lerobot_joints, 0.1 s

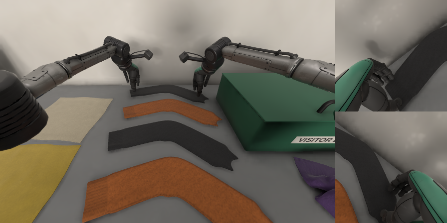R joints 121 24 -100 58 79 -60 39, 777 -138 41, -1 1 -100, 100 1 -1, 44, tips 15 18 124, 21 76 126, 4 76 126, -12 77 122, -28 79 109. L joints 116 12 -93 33 79 -60 24, 821 157 41, 1 2 -100, -100 0 -1, 44, tips 15 -18 124, 21 -76 125, 4 -77 125, -12 -77 121, -28 -79 109. Torso joints 92. Base. Head 0 17. Camera 249 0 324, 79 0 -61, 0 -100 0
{"right_j1.pos": 120.6, "right_j2.pos": 23.7, "right_j3.pos": -99.8, "right_j4.pos": 58.0, "right_j5.pos": 79.2, "right_j6.pos": -60.0, "right_j7.pos": 39.0, "right_grip.pos": 46, "right_thumb_x.pos": 14.9, "right_thumb_y.pos": 17.6, "right_thumb_z.pos": 124.4, "right_index_x.pos": 20.8, "right_index_y.pos": 76.4, "right_index_z.pos": 125.5, "right_middle_x.pos": 4.3, "right_middle_y.pos": 76.4, "right_middle_z.pos": 125.7, "right_ring_x.pos": -12.1, "right_ring_y.pos": 76.8, "right_ring_z.pos": 121.6, "right_little_x.pos": -27.7, "right_little_y.pos": 78.6, "right_little_z.pos": 109.3, "left_j1.pos": 116.0, "left_j2.pos": 12.4, "left_j3.pos": -92.7, "left_j4.pos": 33.1, "left_j5.pos": 78.5, "left_j6.pos": -59.6, "left_j7.pos": 24.3, "left_grip.pos": 46, "left_thumb_x.pos": 15.1, "left_thumb_y.pos": -17.6, "left_thumb_z.pos": 124.3, "left_index_x.pos": 20.8, "left_index_y.pos": -76.2, "left_index_z.pos": 125.1, "left_middle_x.pos": 4.3, "left_middle_y.pos": -76.7, "left_middle_z.pos": 125.4, "left_ring_x.pos": -12.0, "left_ring_y.pos": -76.6, "left_ring_z.pos": 121.5, "left_little_x.pos": -27.9, "left_little_y.pos": -78.5, "left_little_z.pos": 109.0, "t1.pos": 91.6, "forward.pos": 0.0, "left.pos": 0.0, "turn_left.pos": 0.0, "pan.pos": -0.1, "tilt.pos": 17.2}

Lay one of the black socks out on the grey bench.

{"right_j1.pos": 119.8, "right_j2.pos": 24.0, "right_j3.pos": -100.0, "right_j4.pos": 58.5, "right_j5.pos": 78.4, "right_j6.pos": -59.2, "right_j7.pos": 39.7, "right_grip.pos": 46, "right_thumb_x.pos": 15.5, "right_thumb_y.pos": 17.4, "right_thumb_z.pos": 124.6, "right_index_x.pos": 20.8, "right_index_y.pos": 76.6, "right_index_z.pos": 125.6, "right_middle_x.pos": 4.3, "right_middle_y.pos": 76.3, "right_middle_z.pos": 125.8, "right_ring_x.pos": -12.1, "right_ring_y.pos": 77.3, "right_ring_z.pos": 121.6, "right_little_x.pos": -27.6, "right_little_y.pos": 78.9, "right_little_z.pos": 109.3, "left_j1.pos": 115.4, "left_j2.pos": 12.9, "left_j3.pos": -92.8, "left_j4.pos": 34.0, "left_j5.pos": 78.0, "left_j6.pos": -59.0, "left_j7.pos": 25.1, "left_grip.pos": 45, "left_thumb_x.pos": 15.3, "left_thumb_y.pos": -17.8, "left_thumb_z.pos": 124.2, "left_index_x.pos": 20.9, "left_index_y.pos": -76.0, "left_index_z.pos": 125.0, "left_middle_x.pos": 4.3, "left_middle_y.pos": -76.6, "left_middle_z.pos": 125.4, "left_ring_x.pos": -12.0, "left_ring_y.pos": -76.4, "left_ring_z.pos": 121.5, "left_little_x.pos": -27.9, "left_little_y.pos": -78.4, "left_little_z.pos": 109.0, "t1.pos": 91.6, "forward.pos": 0.1, "left.pos": 0.1, "turn_left.pos": 0.0, "pan.pos": -0.1, "tilt.pos": 17.2}
